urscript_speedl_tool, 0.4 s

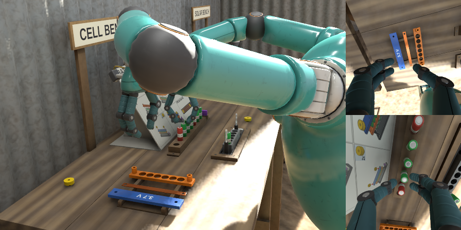R 17 384 1122, 1 100 0, 100 -1 -10, 26, tips 0 -22 146, 12 21 147, -12 21 147. L -83 281 770, 0 100 1, 60 0 80, 39, tips 0 29 146, 12 -27 146, -12 -27 146. Base. Camera 1322, -1 31 95, 100 4 0

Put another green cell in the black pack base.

speedl(in_tool([0.000, 0.000, 0.039, 0.00, 0.00, 0.00]), a=5) # right
rq_move(202) # right
set_thumb([0.000, 0.000, 0.000]) # right
set_index([0.000, 0.000, 0.000]) # right
set_middle([0.000, 0.000, 0.000]) # right
speedl(in_tool([0.000, 0.000, 0.000, 0.00, 0.00, 0.00]), a=5) # left
rq_move(175) # left
set_thumb([0.000, 0.000, 0.000]) # left
set_index([0.000, 0.000, 0.000]) # left
set_middle([0.000, 0.000, 0.000]) # left
set_base([0.000, 0.000, 0.000])
